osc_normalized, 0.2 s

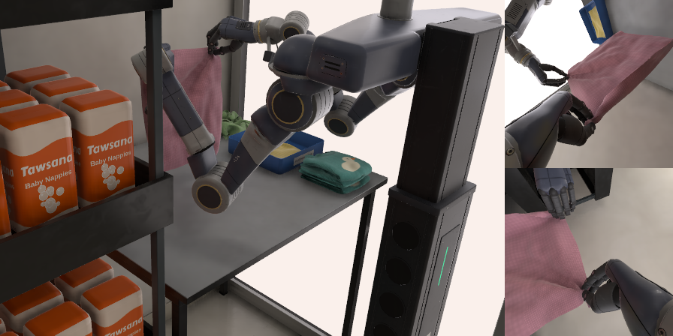R 580 -26 1163, 72 0 -70, 52 67 53, 0, tips 16 44 122, 22 56 126, 4 54 124, -13 51 122, -28 53 109. L 579 219 1161, 98 0 -17, 3 98 17, 0, tips 16 -44 122, 21 -57 125, 4 -58 125, -13 -53 122, -28 -55 110. Base. Camera -556 1014 1560, 61 -66 -44, -71 -70 6

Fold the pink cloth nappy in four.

[0.057, -0.011, -0.002, 0.000, 0.000, 0.000, 1.00, 0.000, 0.000, 0.000, 0.000, 0.000, 0.000, 0.000, 0.000, 0.000, 0.000, 0.000, 0.000, 0.000, 0.000, 0.000, 0.040, -0.011, -0.004, -0.004, 0.002, -0.052, 1.00, 0.000, 0.000, 0.000, 0.000, 0.000, 0.000, 0.000, 0.000, 0.000, 0.000, 0.000, 0.000, 0.000, 0.000, 0.000, 0.000, 0.000, 0.000]
